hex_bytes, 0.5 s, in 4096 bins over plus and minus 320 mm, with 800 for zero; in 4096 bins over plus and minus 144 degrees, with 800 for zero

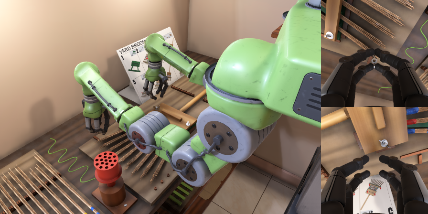R -33 651 966, 0 100 0, -83 0 -56, 19, tips 19 -18 147, 18 17 146, -18 18 147, -18 -18 147. L -252 650 722, 0 100 0, -32 0 -95, 0, tips 18 6 146, 18 -7 147, -18 -8 146, -18 8 146. Base. Camera 748, -1 60 80, 100 2 0

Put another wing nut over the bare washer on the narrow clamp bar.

65562F8007FE801A6ED8280080080080080080080080080080080080089C6498017FF7FF5CCFFF800800800800800800800800800800800800800800800
